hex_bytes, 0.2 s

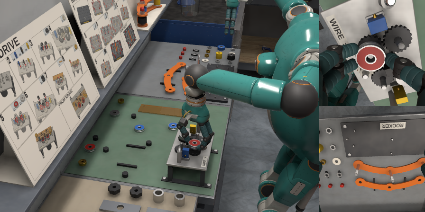R 313 666 1793, 0 100 0, -22 0 -98, 126, tips 0 -75 146, 12 74 147, -12 74 147. L 111 795 1104, 1 100 3, -81 -1 58, 32, tips 0 25 145, 12 -24 146, -12 -25 146. Base. Camera 919, 0 52 86, 100 0 0

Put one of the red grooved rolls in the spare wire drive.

800800800800800800000800800800800800800800800800802804837800800800DB8800800800800800800800800800800800800
